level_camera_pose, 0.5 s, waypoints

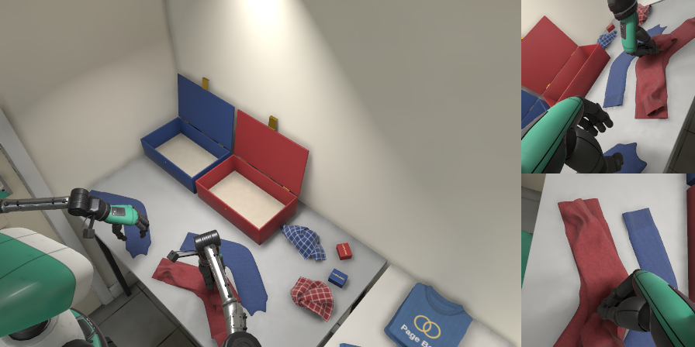R -169 1166 617, 16 85 -51, -25 53 81, 0, tips 14 47 124, 22 50 126, 1 51 126, -13 47 122, -27 49 109. L -423 1081 750, 0 100 1, -96 1 -28, 40, tips 15 -20 124, 21 -75 126, 4 -75 125, -12 -75 122, -28 -77 109. Base. Camera 1205, -1 73 69, 100 1 0
R458792404516585449475553581000t500500500i500500500m500500500r500500500l500500500 L394770438500600501404501472040t500500500i500500500m500500500r500500500l500500500 B500500500

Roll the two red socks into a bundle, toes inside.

R457793405t506533483i496480490m503489494
